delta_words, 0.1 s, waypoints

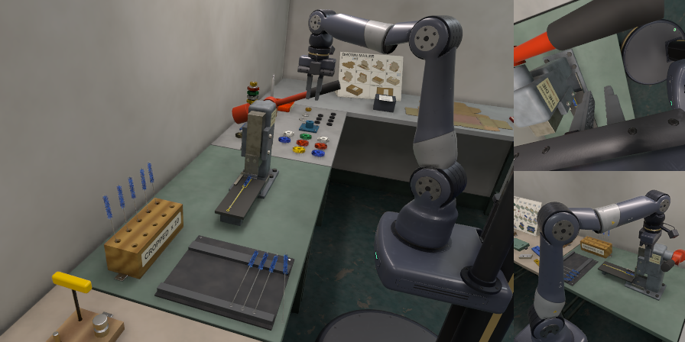R 202 327 1186, -1 100 0, 96 1 -29, 18. Base. Camera 660, 3 46 89, 100 -6 0

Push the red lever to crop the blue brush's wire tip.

R right 20 up 30 away 40 ccw 1 B500501500
